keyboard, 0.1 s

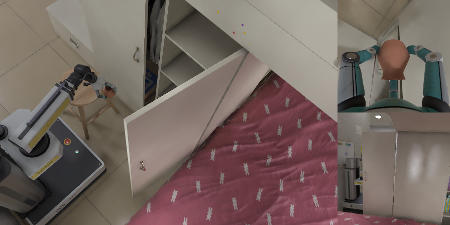R -214 1784 910, 53 85 -4, 49 -26 83, 66, tips 0 -42 146, 36 21 146, -35 19 147. Camera 2356, 8 91 40, 100 -9 0

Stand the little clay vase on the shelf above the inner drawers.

> d23 s7 q2 x15
